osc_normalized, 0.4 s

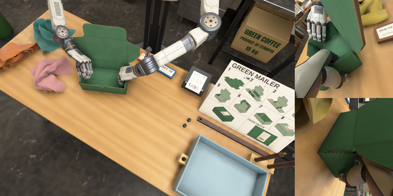R 595 -342 39, 72 3 -69, 7 99 12, 12, tips 15 36 125, 21 63 126, 4 64 126, -12 64 122, -27 65 109. L 563 -119 15, -5 -1 -100, 7 100 -1, 4, tips 15 -39 123, 21 -58 123, 4 -58 122, -13 -57 121, -27 -60 109. Base. Camera 1080 -25 884, -43 2 -90, -10 99 7

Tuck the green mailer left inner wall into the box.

[0.000, 0.000, 0.000, 0.000, 0.000, 0.000, 1.00, 0.008, 0.044, -0.018, 0.000, -0.033, -0.012, 0.000, -0.003, -0.007, -0.001, -0.001, -0.003, 0.000, -0.003, 0.000, 0.000, 0.000, 0.000, 0.000, 0.000, 0.000, 1.00, 0.000, 0.000, 0.000, 0.000, 0.000, 0.000, 0.000, 0.000, 0.000, 0.000, 0.000, 0.000, 0.000, 0.000, 0.000, 0.000, 0.000, 0.000]
